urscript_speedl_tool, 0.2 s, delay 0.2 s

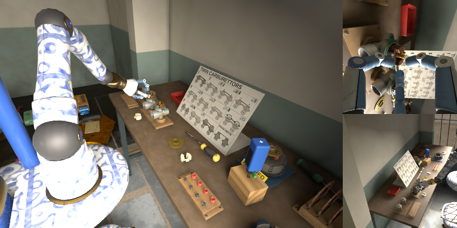R -124 440 934, 74 53 42, 65 -73 -22, 23, tips 0 -19 133, 18 10 133, -17 10 133. Base. Camera 1410, 1 52 85, 100 -2 0

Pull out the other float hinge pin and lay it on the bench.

speedl(in_tool([-0.031, -0.005, 0.005, 0.06, -0.06, 0.05]), a=5)
rq_move(238)
set_thumb([0.000, -0.020, 0.000])
set_index([-0.007, -0.005, -0.005])
set_middle([0.007, -0.005, -0.005])
set_base([0.000, 0.000, 0.00])
